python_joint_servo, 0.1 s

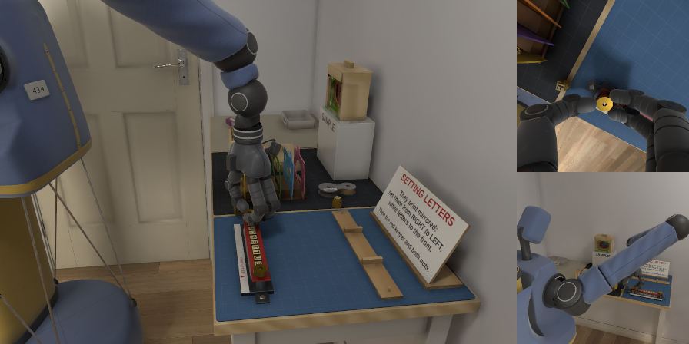R joints 128 36 -139 113 -57 18 -151, 721 -268 38, 0 0 -100, 64 -77 0, 17, tips 0 -21 158, 15 19 160, -15 19 160. Torso joints 535. Base. Camera 792 -1012 481, -6 91 -41, 100 7 0
arm.servo_j([2.228, 0.633, -2.418, 1.967, -0.993, 0.315, -2.628])
arm.gripper.move(0.017)
arm.move_thumb(0.000, -0.021, 0.158)
arm.move_index(0.015, 0.019, 0.160)
arm.move_middle(-0.015, 0.019, 0.160)
torso.move(0.535)
base.move(0.000, 0.000, 0.000)

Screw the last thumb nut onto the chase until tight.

arm.servo_j([2.199, 0.654, -2.370, 1.961, -1.037, 0.303, -2.263])
arm.gripper.move(0.000)
arm.move_thumb(0.000, -0.015, 0.156)
arm.move_index(0.015, 0.015, 0.158)
arm.move_middle(-0.015, 0.015, 0.158)
